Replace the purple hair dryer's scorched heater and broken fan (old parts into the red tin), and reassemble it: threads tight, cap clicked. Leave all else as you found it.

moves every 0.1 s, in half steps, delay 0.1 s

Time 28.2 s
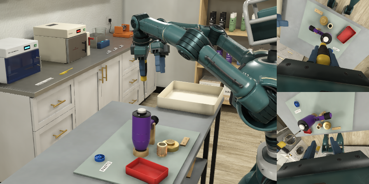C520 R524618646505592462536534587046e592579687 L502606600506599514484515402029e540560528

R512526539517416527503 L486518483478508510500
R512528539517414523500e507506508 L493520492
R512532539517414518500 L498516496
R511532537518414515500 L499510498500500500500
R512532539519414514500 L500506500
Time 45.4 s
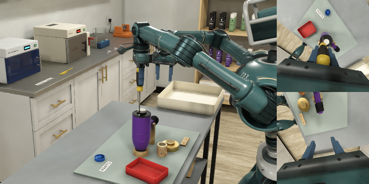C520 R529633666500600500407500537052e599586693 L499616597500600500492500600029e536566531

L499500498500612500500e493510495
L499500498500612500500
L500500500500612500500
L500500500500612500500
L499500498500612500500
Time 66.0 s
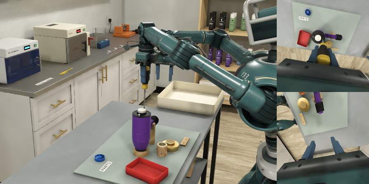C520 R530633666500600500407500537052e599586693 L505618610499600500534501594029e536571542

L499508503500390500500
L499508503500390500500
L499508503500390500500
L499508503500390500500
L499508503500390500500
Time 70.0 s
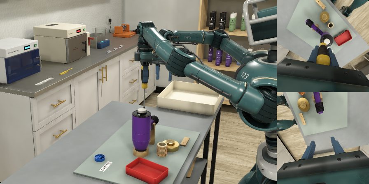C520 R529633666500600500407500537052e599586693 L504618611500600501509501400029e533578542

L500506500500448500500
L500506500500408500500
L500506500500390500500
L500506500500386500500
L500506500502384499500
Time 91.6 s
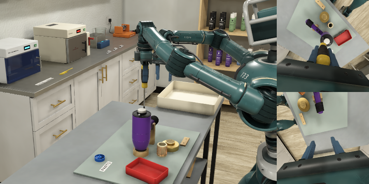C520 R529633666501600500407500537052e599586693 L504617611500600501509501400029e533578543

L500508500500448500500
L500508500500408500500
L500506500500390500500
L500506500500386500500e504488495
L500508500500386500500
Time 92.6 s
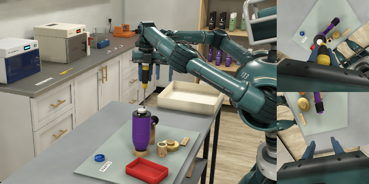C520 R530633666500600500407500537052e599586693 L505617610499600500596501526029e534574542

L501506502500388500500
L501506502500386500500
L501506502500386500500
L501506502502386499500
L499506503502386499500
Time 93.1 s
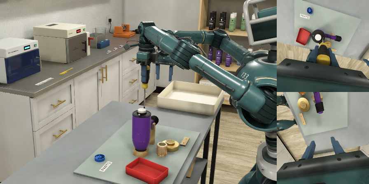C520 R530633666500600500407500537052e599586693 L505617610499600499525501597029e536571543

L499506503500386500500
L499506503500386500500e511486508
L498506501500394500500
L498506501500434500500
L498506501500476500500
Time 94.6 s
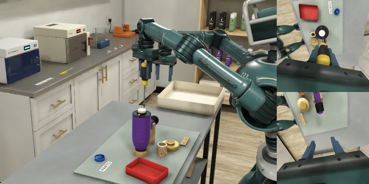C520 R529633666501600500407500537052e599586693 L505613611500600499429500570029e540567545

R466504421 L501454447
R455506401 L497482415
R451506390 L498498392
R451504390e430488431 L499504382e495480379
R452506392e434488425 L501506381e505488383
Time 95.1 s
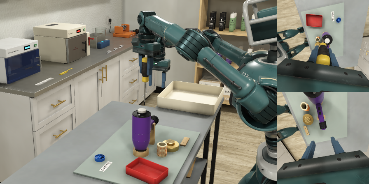C520 R518634641501600500407501537052e584584682 L505605590500600500429500570029e539560527

R452506392 L501506381e509498388
R451506390 L499506382e512506393
R452506392 L499506382e517512397
R458512407 L499506382e523518401
R469520428 L499506382e528522405
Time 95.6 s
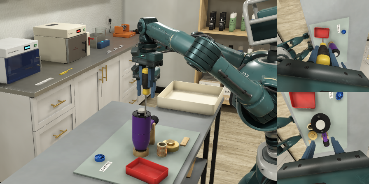C520 R505636611501600500407501537052e567583658 L505607558500600500429500570029e542560496

R482524459 L499506386
R491522484 L500506395
R496516497 L501504419
R500510500 L501502447
L500500475
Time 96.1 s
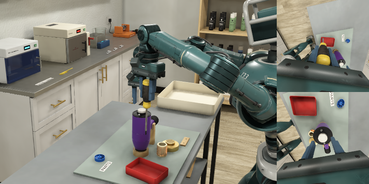C520 R501641603501600500407500537052e562587648 L505608530500600500429500570029e550568473

hold
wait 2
R500500500
hold
R500504500
R500518500
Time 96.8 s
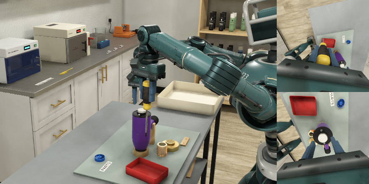C520 R502642603500600500407500537052e562587648 L505608529500600499429500570029e551569471

R501532502
R501538502
R500536500
R500524500
R500512500
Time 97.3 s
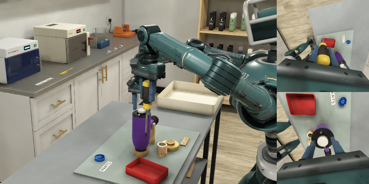C520 R502649604501600500407500537052e561590649 L505608529500600499429500570029e551569471

hold
hold
R500500500500500500460
R500500500500500500460
R500500500500500500460
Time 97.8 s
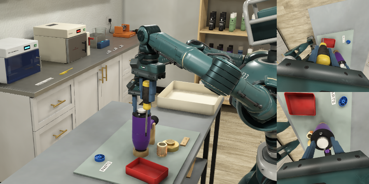C520 R502651604500600500407500537046e561591649 L505608529500600499429500570029e551569471

R500500500500500500460
R500500500500500500490
R500500500500500500490
R500500500500500500490
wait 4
R500496500
R500494500
R500492500
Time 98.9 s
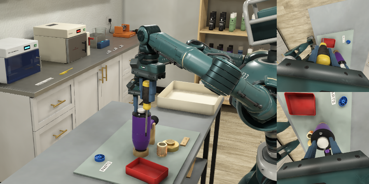C520 R502651604501600500407500537042e561591649 L505608529500600499429500570029e551569471

R502492499
R500492500
R500496500
hold
hold
hold
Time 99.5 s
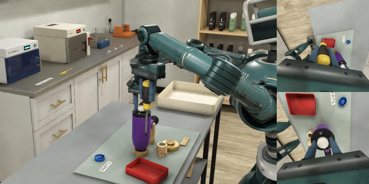C520 R502649604501600500407500537042e561590649 L505608529500600499429500570029e551569471

R506480503500506500500
R516466509500514500500
R537476521501532502500
R559500534500550500500
R582514546500568500500
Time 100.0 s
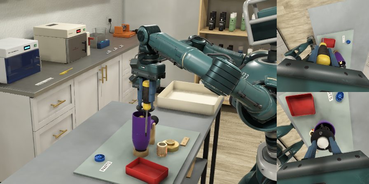C520 R508645607500600500415500553042e564587654 L505608528500600499429500570029e551569471

R598520554500580500500
R603520555500586500500
R604522557499588498500e570482578
R602524558499590498500
R601530556500588500500
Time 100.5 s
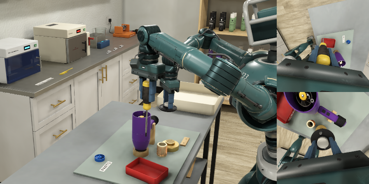C520 R534650621500600500476500597042e579582676 L505608529500600499429500570029e551569471

R591548550500578500500
R578570542500566500500
R551592527499546498500
R527610515499524498500e494544510
R510616506502510499500
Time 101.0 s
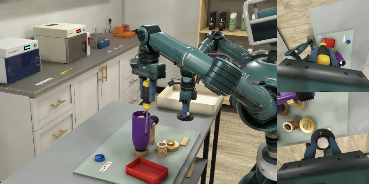C520 R554669632500600499535500594042e594587691 L505608529500600499429500570029e551569471

R503614501
R500594500
R500570500498500501500
R500542500
R500520500
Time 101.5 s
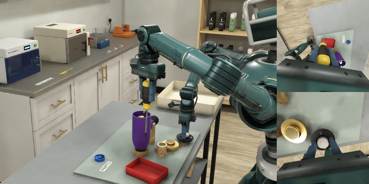C520 R555695633501600500538500593042e588601689 L505608529500600499429500570029e551569471

R498506501
hold
R500500500
hold
R500500500500500500510
R500500500500500500504
R500496500
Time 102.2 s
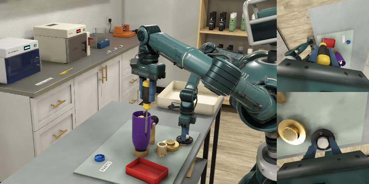C520 R555696633500600500538500593042e587602689 L505608529500600499429500570029e551569471

R500476500e502480499
R499452503500498500505
R499436519500488500500
R499428539502476499512
R498426563502462499500
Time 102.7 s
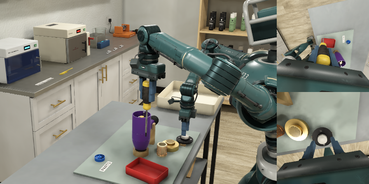C520 R555687634500600500534500594051e591597691 L505608528500600499429500570029e551569471

R498426579500452500513
R495426587500448500500
R495426587502446499513
R494428585502446499500
R494428585502446499511e557490512
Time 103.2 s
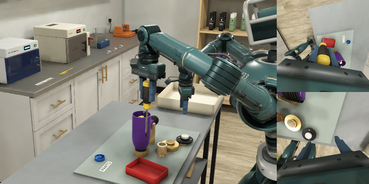C520 R554666655500600500491500600081e611591699 L505608529500600499429500570029e551569471

R495430583502448499500e548490508
R497438573502454499504
R498454554500466500500
R497470536500476500500
R499484519
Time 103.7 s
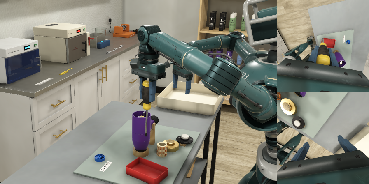C520 R553649675499600500450500587096e623589702 L505608529500600499429500570029e551569471

hold
hold
hold
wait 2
B500501507
B500502519
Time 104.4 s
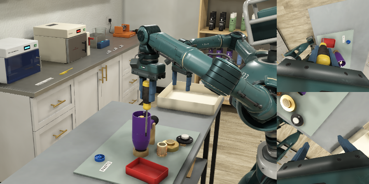C520 R553647678499600500446500584096e624589702 L505608529500600499429500570029e551569471

B501504532
R499500498 B501506544
B501507554
B501507563
B501508569
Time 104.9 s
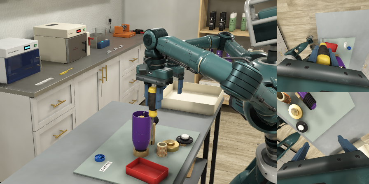C520 R540647667500600500437500578096e605589698 L509608513500600499421500562029e563569459

B501509573
B502509574
B502509573
B501508569
B501508563
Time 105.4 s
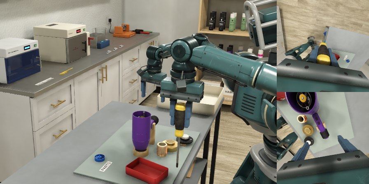C520 R513647631500600500417500556096e569589682 L529608475500600499407500536029e594569441

B501507555
B501505545
B501503533
B501502520
hold
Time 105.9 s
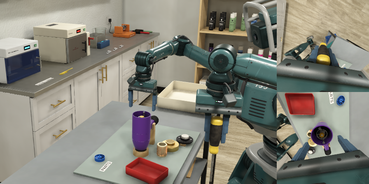C520 R502647604500600500408500538096e547589665 L547608454500600499401500517029e618569434

hold
hold
hold
hold
R500504500
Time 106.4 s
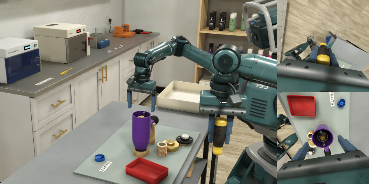C520 R501647603500600500407500537096e545589664 L548608454500600499401500516029e619569433

R503520505
R505538509502502499500
R504548507
R503550501
R500536500
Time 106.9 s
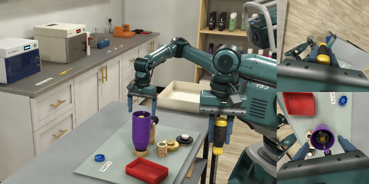C520 R502654604500600501408500538096e545592665 L548608453500600499401500516029e619569433

R500518500
R500506500
hold
hold
R500500500497500499494
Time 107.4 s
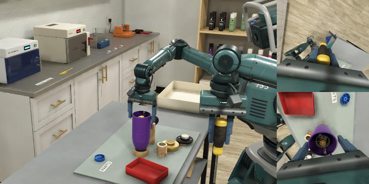C520 R502659604500600501408500538096e545593664 L548608453500600499401500516029e619569433

hold
R500500500500500500500
R500500500501500502494
hold
R500500500500500500494
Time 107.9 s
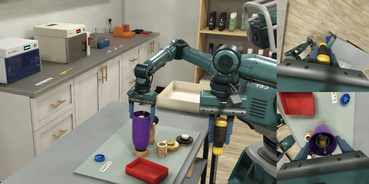C520 R502659604500600500408500538084e545594665 L548608453500600499401500516029e619569433

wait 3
R500500500500500500494
hold
hold
R500476500
R500452500
R500438500
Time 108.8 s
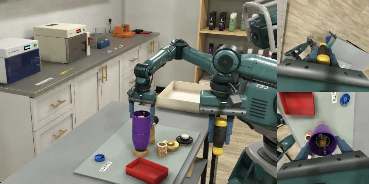C520 R502657604500600500408500538081e545593665 L548608453500600499401500516029e619569433

R501436502e505476497
R500436500
R504438498
R516446484
R536456466
